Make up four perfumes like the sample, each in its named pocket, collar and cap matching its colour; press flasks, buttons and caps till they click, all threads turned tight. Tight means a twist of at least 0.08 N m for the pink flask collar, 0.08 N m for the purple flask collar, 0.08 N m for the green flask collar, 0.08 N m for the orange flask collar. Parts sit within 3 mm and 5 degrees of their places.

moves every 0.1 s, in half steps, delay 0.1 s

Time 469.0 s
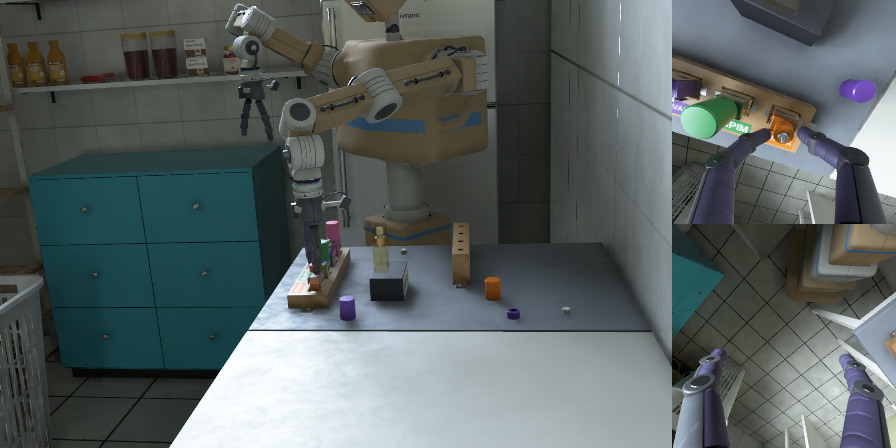C515 R440577772500600500558500418126t500426646i500574647e434502826 L481624618500600500533500406030t500524646i500477647e520544657

L508498504500386500500e502498496
L506498504500384500500e500502502
L506498504500384500500e502500500
L506496504500390502500
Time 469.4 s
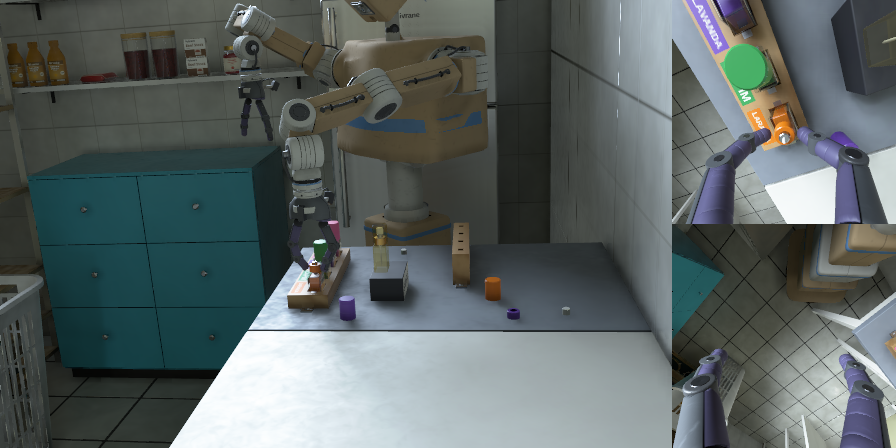C515 R440577772500600500558500418126t500426646i500574647e434502825 L481624618500600500592500461030t500524646i500477647e520544657

L506496504500418502500e500502500
L506496504500450500500t500496500i500506500
L506496502500478500500
Lt500496500i500506500
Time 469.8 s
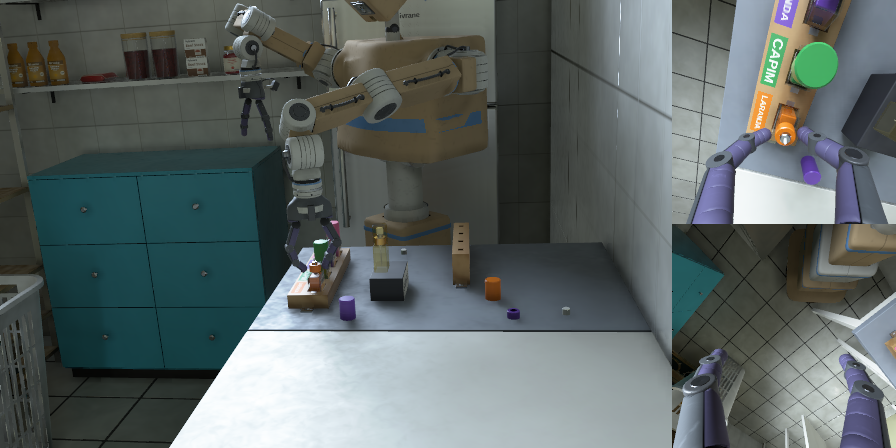C515 R440577773500600500558500418126t500426646i500574647e434502825 L481624618500600500598500520028t500523646i500478647e520544657

L506498504500502500500t500501500i500506500
L506498504500508500500t500499500i500501500
L506498504500526500500t500495498i500508497e510490490
L506498504500548502500t500489496i500515493
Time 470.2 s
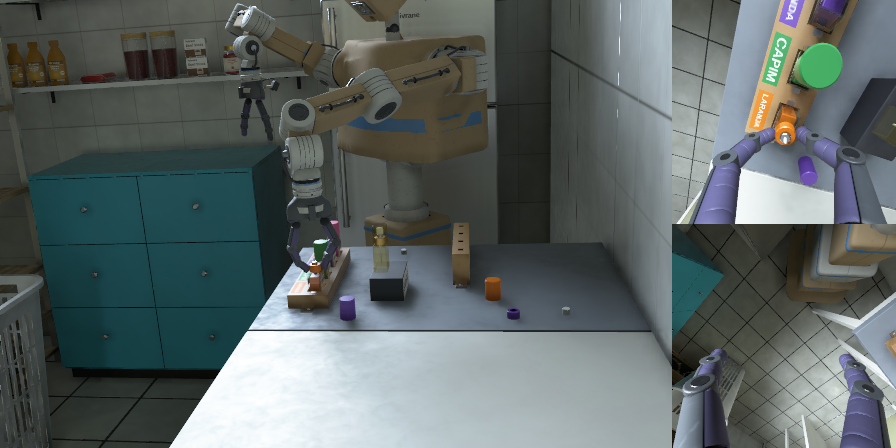C515 R440577773500600500558500418126t500426646i500574647e434502825 L481624618500600500598500521022t500521646i500483647e520544657

L506496504500576502500t500486495i500520491
L506496504500600500500i500519492
L506496504500610500500
L506496504500616500500e504486494
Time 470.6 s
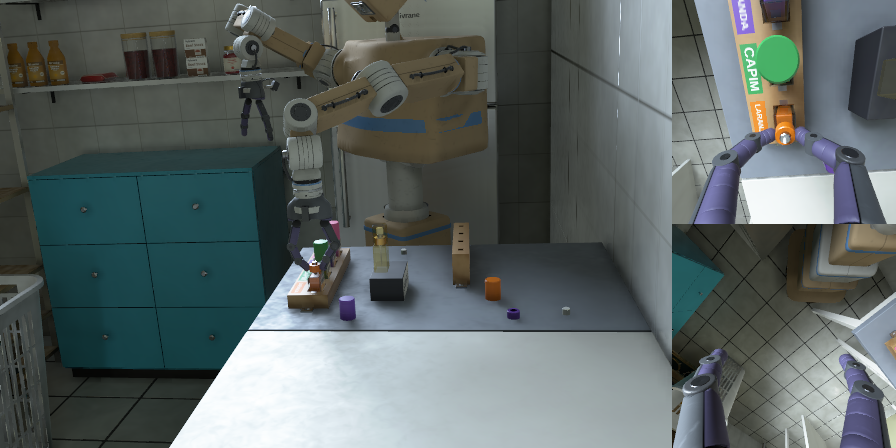C515 R440577772500600500558500418126t500426646i500574647e434502826 L481625618500600500595500470018t500519645i500484646e524539653

L506496502500614500500e498500502
L506496502500614500500e496506506
L506496502500614502500e498508502
L506496502500612502500e498508502
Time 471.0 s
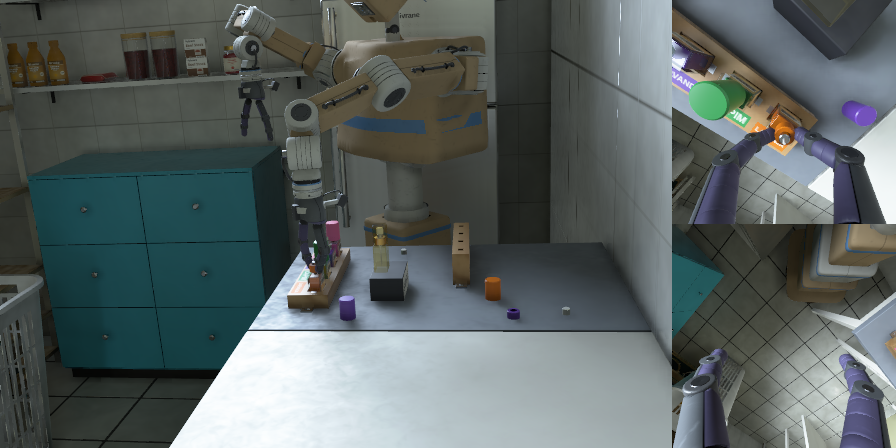C515 R440577773500600500558500418126t500426646i500574647e434502826 L481624619501600500541500409018t500519645i500484646e525537652

L504496502500614500500e494504508
L504496502498616500500e494504506
L504496502498614500500e496504506
L504496502500612500500e494506506
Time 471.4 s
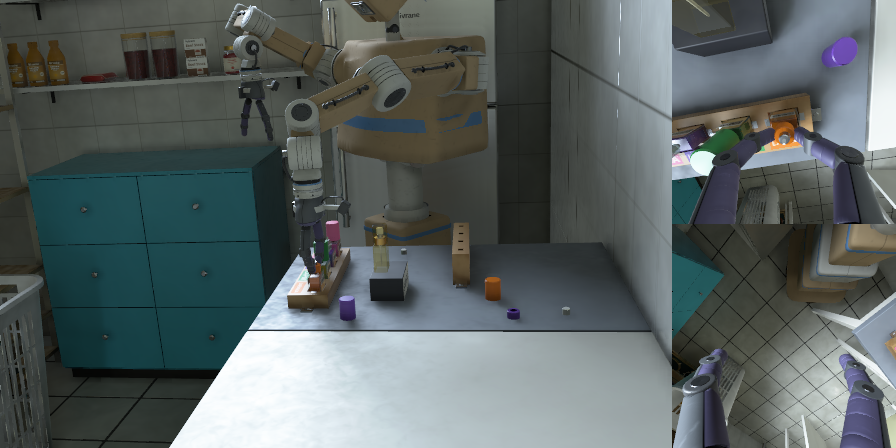C515 R440577773500600500558500418126t500426646i500574647e434502825 L481624619500600500460500408018t500519645i500484647e525537651

L504496502500614500500e496504506
L504496502500618502500e496506502
L504498502500614502500e498504502
L504498502500610500500e494502504
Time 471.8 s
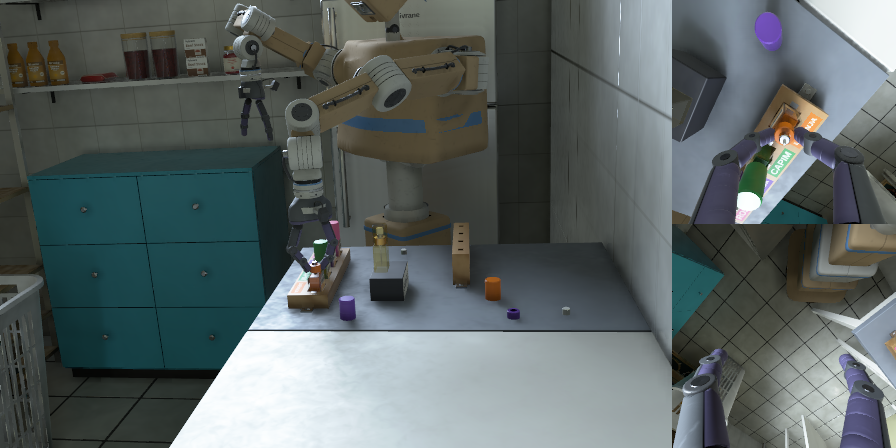C515 R440577772500600500558500418126t500426646i500574647e434502825 L481625618500600500405500468018t500518645i500484647e525537651

L502496504498592500500e494504504
L502496502500566500500
L502496502500536502500
hold
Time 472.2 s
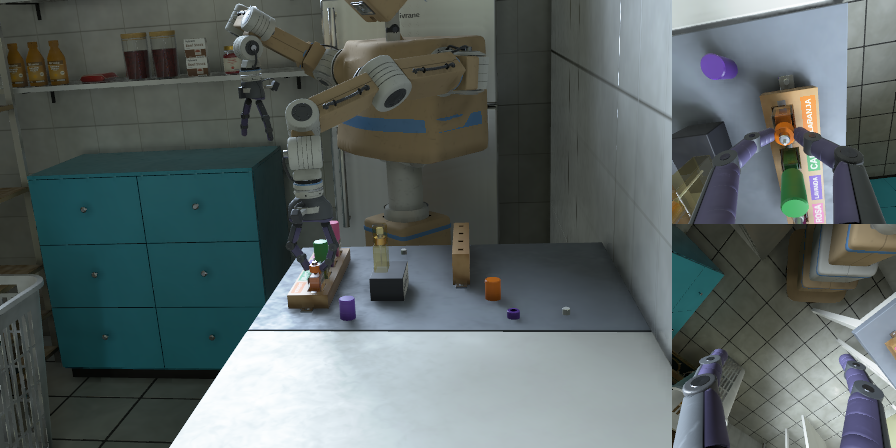C515 R440577772500600500558500418126t500426646i500574647e434502825 L482625618500600500405500532018t500518645i500484647e525537651

L504496504500502500500
hold
hold
L502496504500524502500t500486494i500524488e496506502
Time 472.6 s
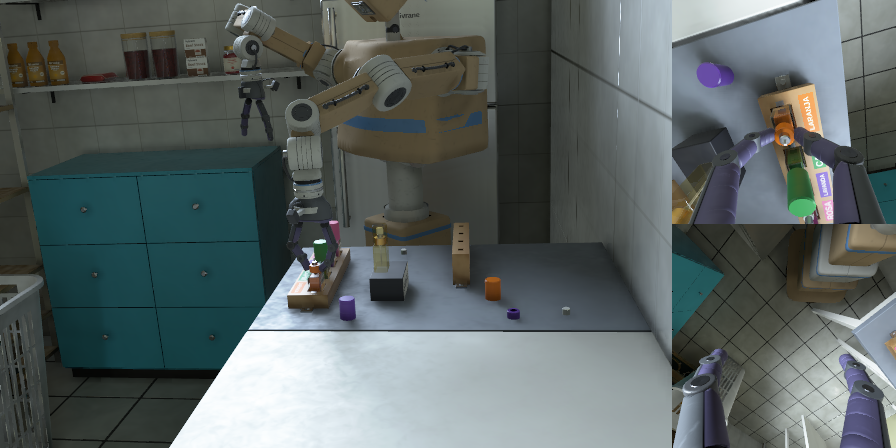C515 R440577772500600500558500418126t500426646i500574647e434502825 L481625618501600500407501537018t500518645i500484647e525537651

L502496504500550502500t500477489i500536479e496508504
L504496504500562500500t500474487i500541474
L502496504500560500500t500473486i500541474
L502496504500538500500
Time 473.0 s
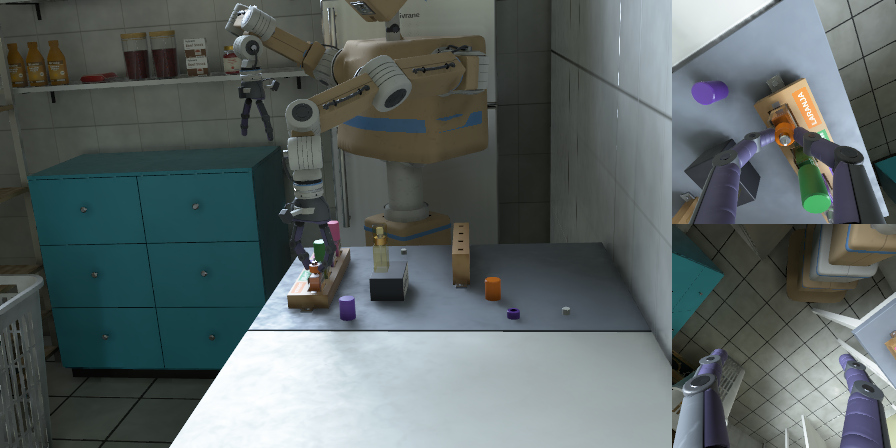C515 R440577772500600500558500418126t500426646i500574647e434502825 L482625618500600500421500562017t500518645i500484646e525537651

L504496506500516502500
hold
L506496508
hold
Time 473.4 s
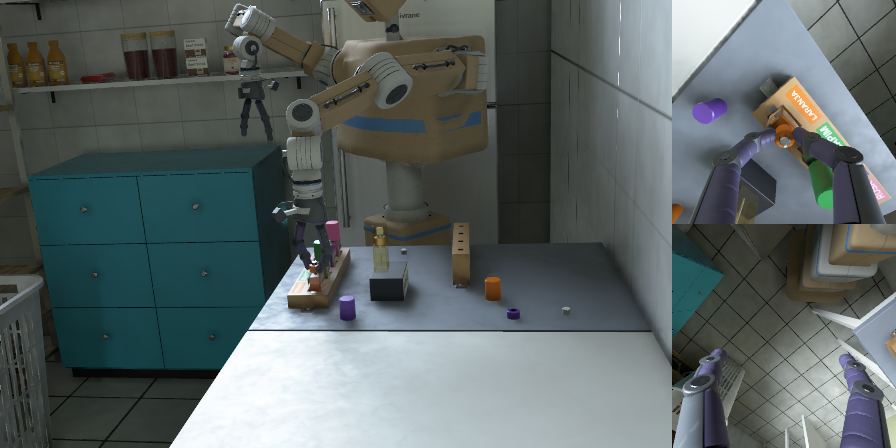C515 R440577772500600500558500418126t500426646i500574647e434502826 L481625618500600500433500574016t500517645i500484646e526535650

hold
Lt500480491i500533482
Lt500493498i500512496
Lt500501500i500499500
Lt500503500i500497500
Lt500505500i500496500
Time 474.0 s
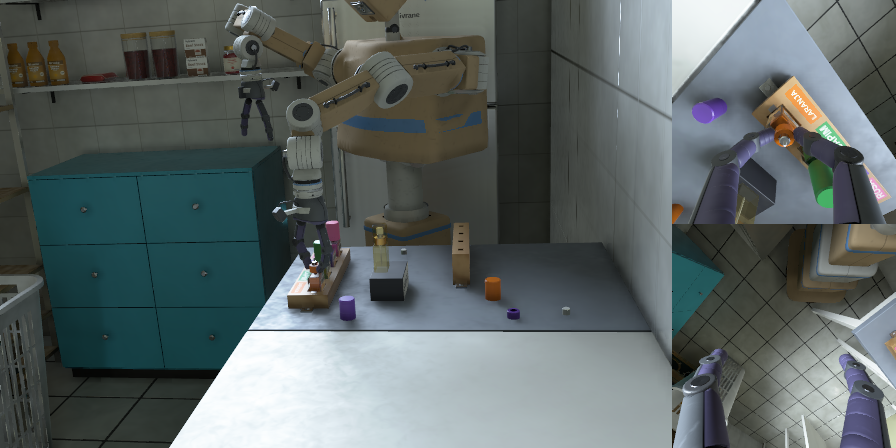C515 R440577772500600500558500418126t500426646i500574647e434502826 L481624618500600500433500575020t500519645i500482647e526535650

hold
Lt500501500
hold
Li500499500
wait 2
L506474502e494500506
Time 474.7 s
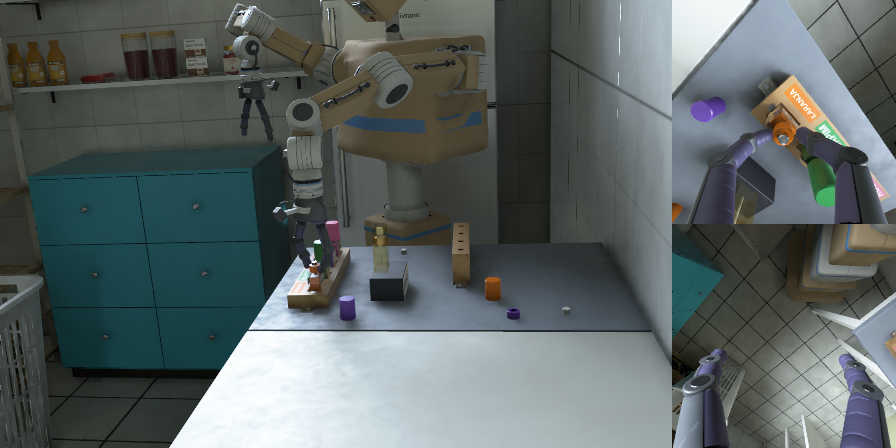C515 R440577773500600500558500418126t500426646i500574647e434502825 L481624619500600500433500574027t500522645i500479647e526535651

L508450502500494500500t500502500i500497500e496488504
L522442496500472500500t500503500
L540450490500448498500
L562460482502432500500t500502501
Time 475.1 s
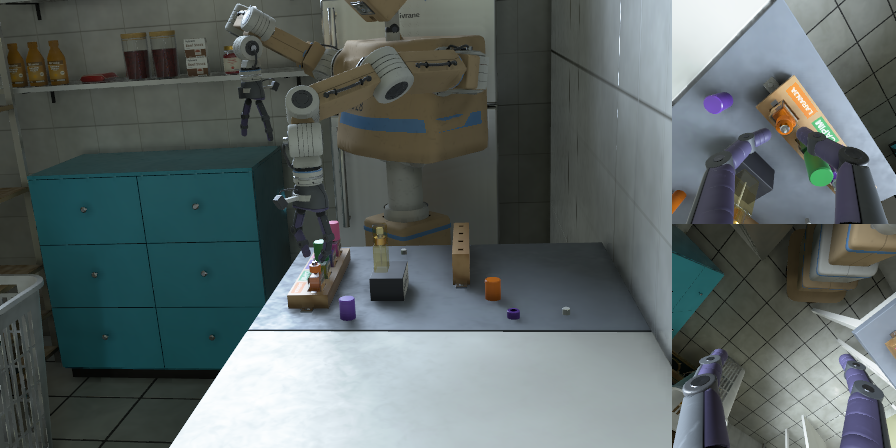C515 R440577773500600500558500418126t500426646i500574647e434502825 L482617618500600500427500569030t500523645i500477647e528532649

L582472474502426500500
L596480468500422500500i500499500e586482448
L602484466500422498500e584484458
L602490466502424500500e582488466
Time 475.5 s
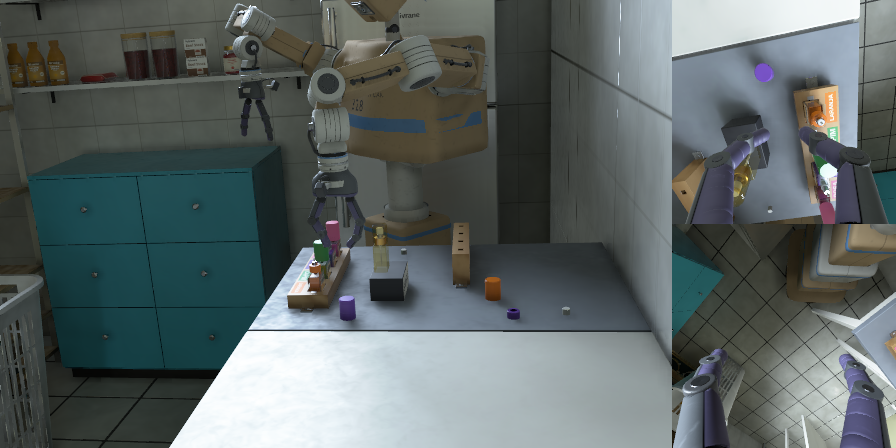C515 R440577772500600500558500418126t500426646i500574647e434502826 L497611612499600499403500523033t500525646i500475647e543527639

L602494464502424500500e580496472
L600498464500428500500
L604500464500426498500
L604502464500426498500e568502490
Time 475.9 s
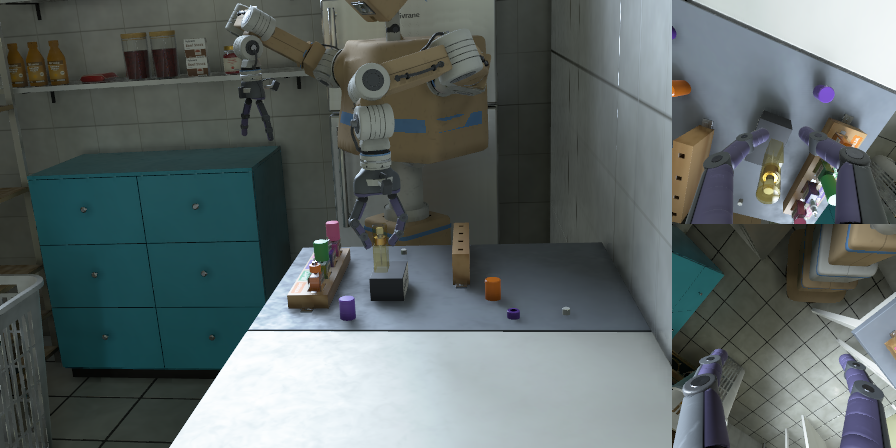C515 R440577772500600500558500418126t500426646i500574647e434502825 L518610604499600500405499469034t500525646i500475647e562525632

L602506464500426500500
L598508464500428500500
L600512464500428498500
L598518464500428498500
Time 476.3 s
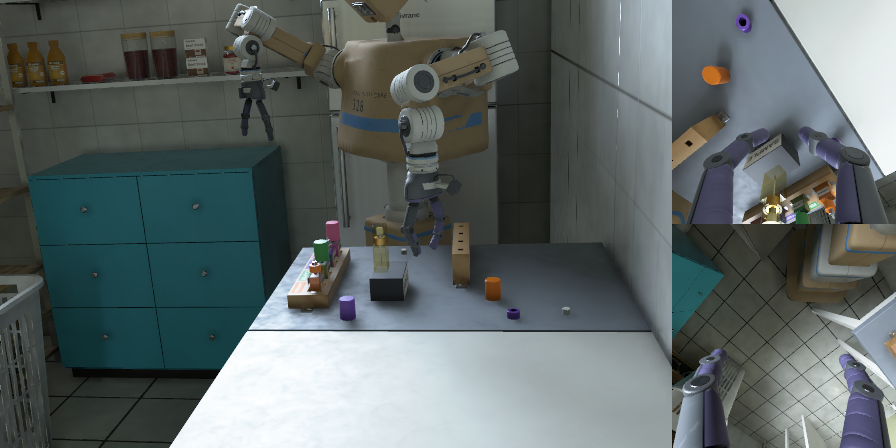C515 R440577772500600500558500418126t500426646i500574647e434503825 L539611595499600500434499425034t500525646i500475647e578527630

L598522466500428500500
L596528466500426500500
L590536468500426498500
L582544470498428498500
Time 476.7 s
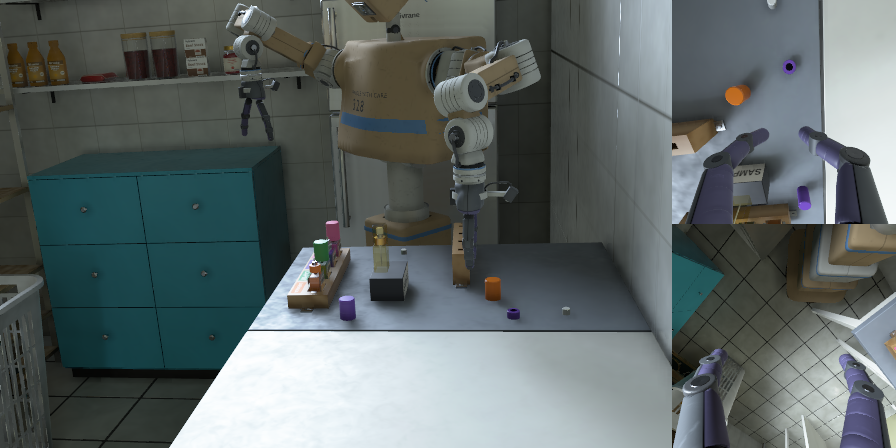C515 R440577772500600500558500418126t500426646i500574647e434503825 L560617587499600501482500402034t500525646i500475647e588532630

L570550476498432498500
L550552484498444500500
L530552492498458500500
L514542498498474500500
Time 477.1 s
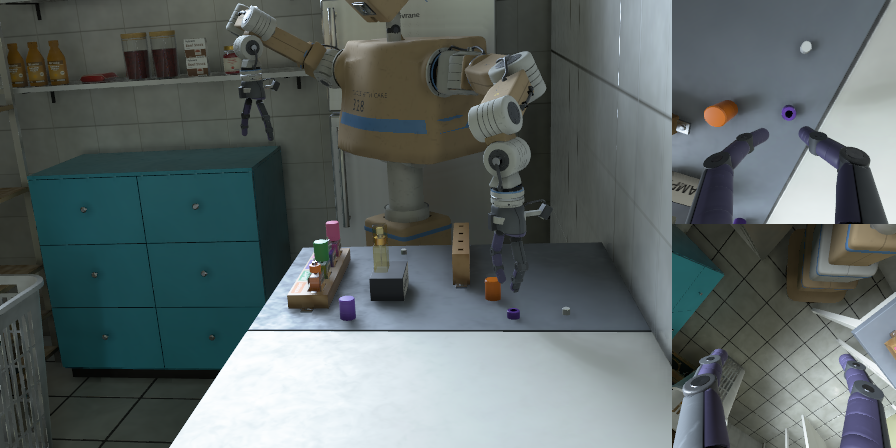C515 R440577772500600500558500418126t500426646i500574647e434503826 L574628582500600501530501405034t500525646i500475647e590539630

L504530500498486500500
L500516502
hold
L502496504500500500500
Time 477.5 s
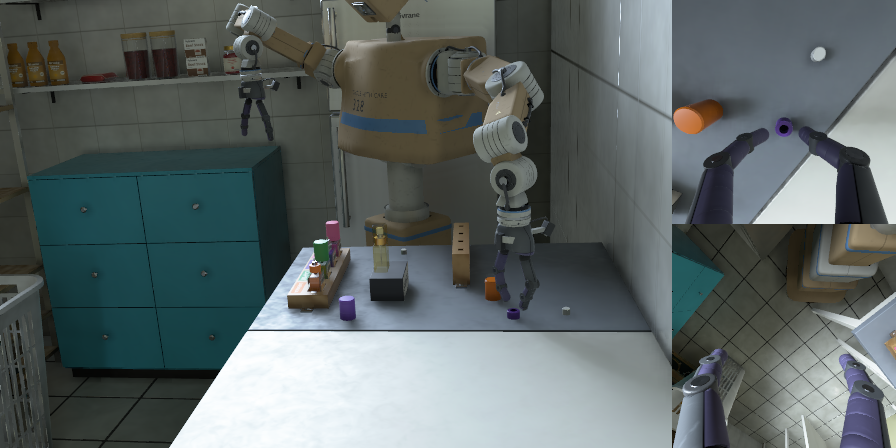C515 R440577772500600500558500418126t500426646i500574647e434503826 L576635581500600500543500410034t500525646i500475647e588544630

hold
hold
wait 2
L498496504
L496494504
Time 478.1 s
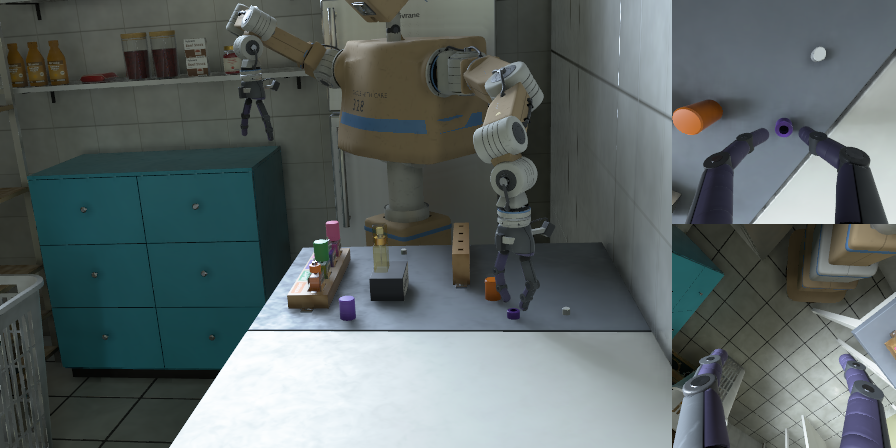C515 R440577772500600500558500418126t500426646i500574647e434503825 L576635581500600500543500410034t500525646i500475647e588544630

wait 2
L500496504
hold
L500498504
L500504504
L500512504
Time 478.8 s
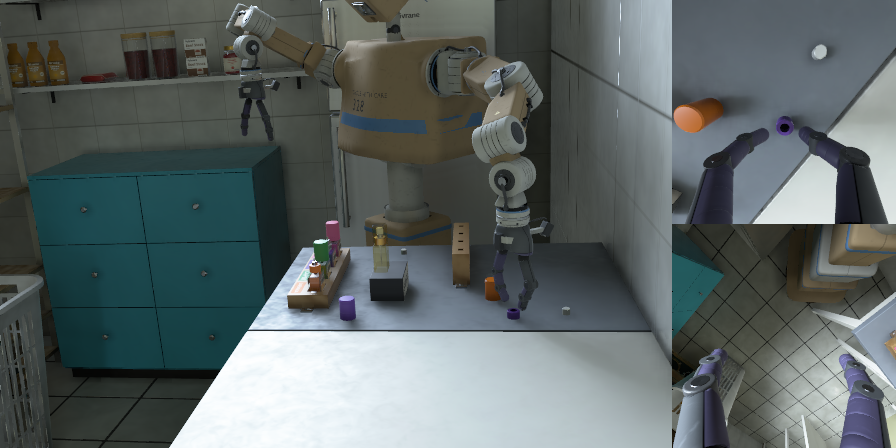C515 R440577772500600500558500418126t500426646i500574647e434503825 L576635581500600500543500409034t500525646i500475647e588544630

L500518504
L500520504t500494500i500506500
L500514502
L500508502t500494500i500506500
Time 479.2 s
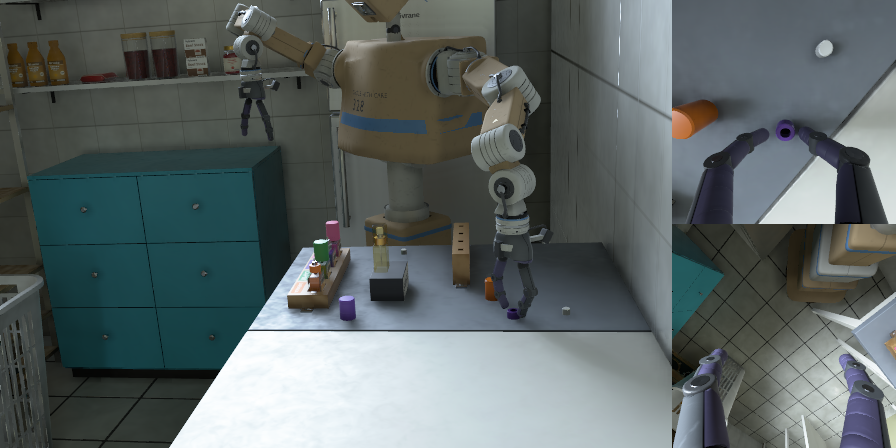C515 R440577772500600500558500418126t500426646i500574647e434503825 L576640581500600500543500410032t500524646i500476647e586546630

Lt500494500i500506500
Lt500494500i500506500
Lt500496499i500506498
Lt500492496i500513494
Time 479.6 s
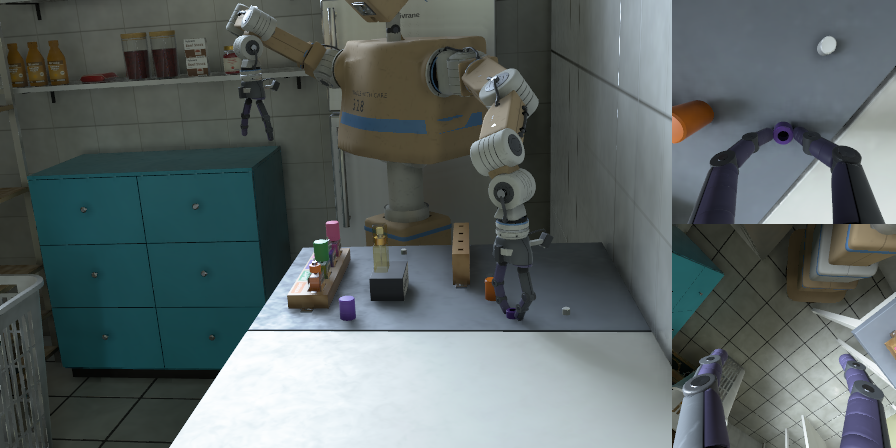C515 R440577772500600500558500418126t500426646i500574647e434503825 L575641581500600500543500409021t500518647i500481648e586547630

Lt500488494i500520491
Lt500487494
Li500519492
Lt500487495
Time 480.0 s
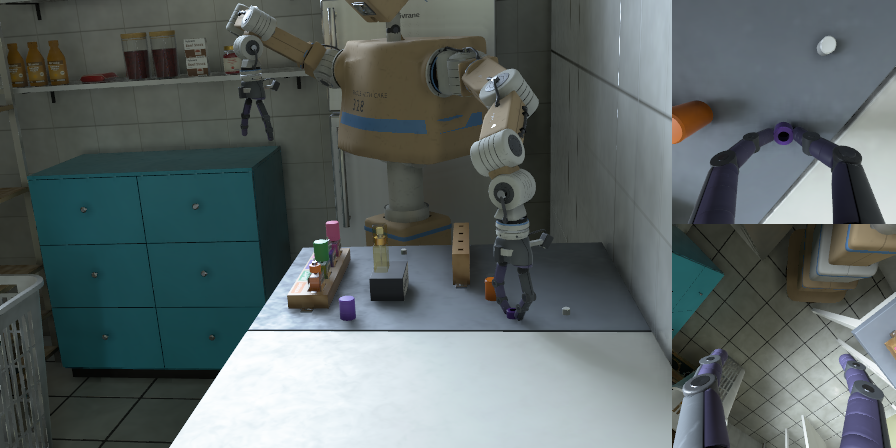C515 R440577772500600500558500418126t500426646i500574647e434503825 L576641581500600500543500409018t500517646i500483646e586547630

L500490506
L500472508500496500500
L494452516500488500500
L482438538500480500500
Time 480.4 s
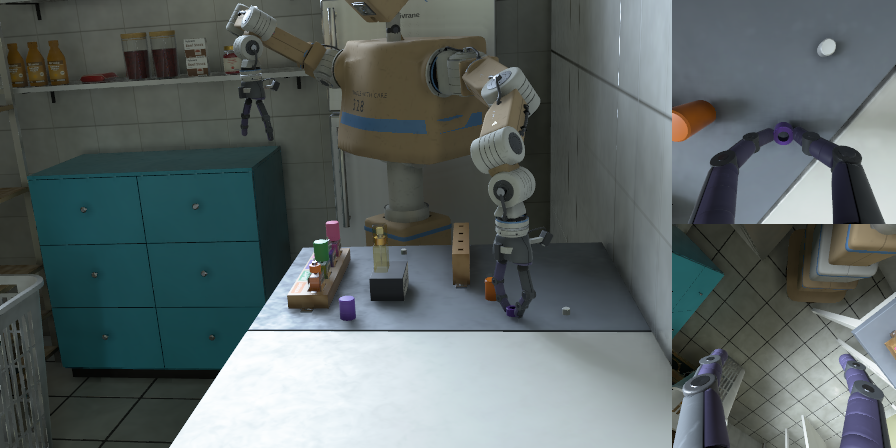C515 R440577772500600500558500418126t500426646i500574647e434503825 L575639581500600500543500410018t500517646i500483646e587546630

L468434560500474500500
L454438576500470500500
L446450584502468500500
L440458588502468500500
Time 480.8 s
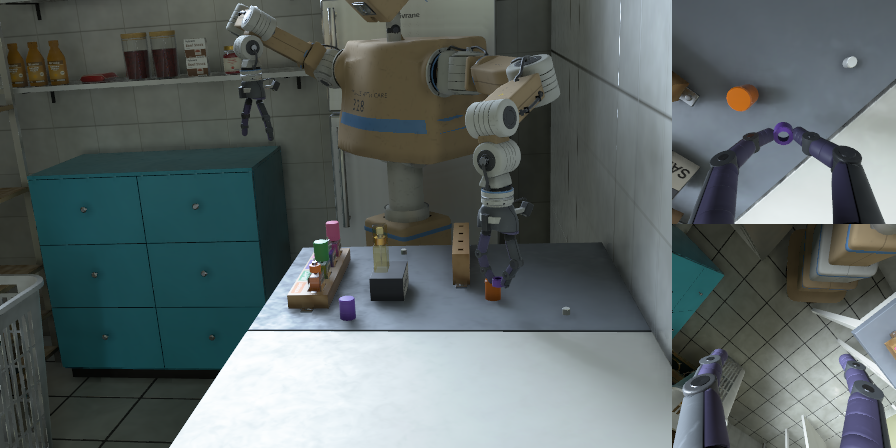C515 R440577772500600500558500418126t500426646i500574647e434503825 L569627591500600499559499419018t500517646i500483646e599539632

L436464588502468500500e500484500
L432468588502470500500e482474496
L426472588502470500500e466468490
L424476586504470500500e450468488
